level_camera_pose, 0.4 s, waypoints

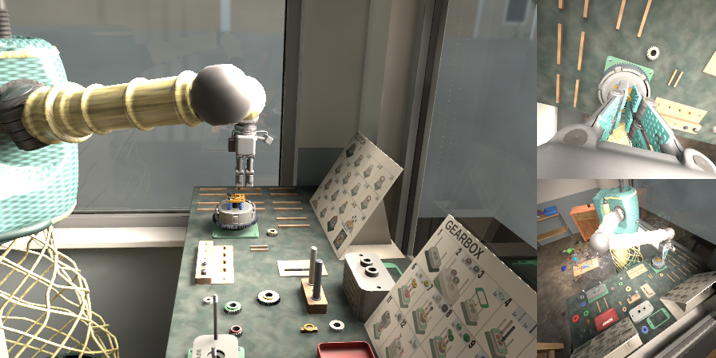R -60 482 1343, -1 100 -1, 10 -1 -100, 8. Base. Camera 640, 1 33 94, 100 -3 0
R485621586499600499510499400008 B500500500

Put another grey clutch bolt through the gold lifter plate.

R486623589499600499510500400000
